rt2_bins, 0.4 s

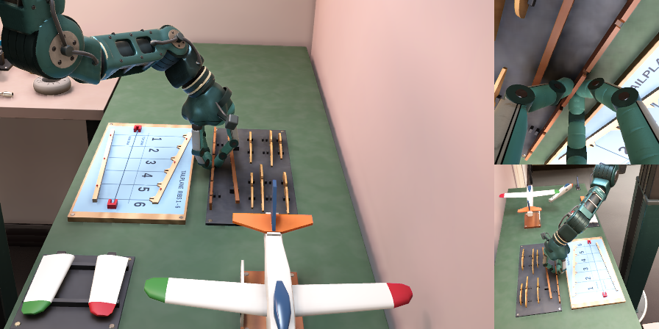R 290 280 15, 5 1 -100, -98 -18 -6, 1, tips 0 -12 152, 6 4 152, -6 4 152. Base. Camera 506 -755 598, -12 87 -49, 99 16 4

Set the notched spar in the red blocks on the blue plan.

0 128 128 129 128 128 128 216 128 132 125 124 125 123 133 124 123 128 128 128
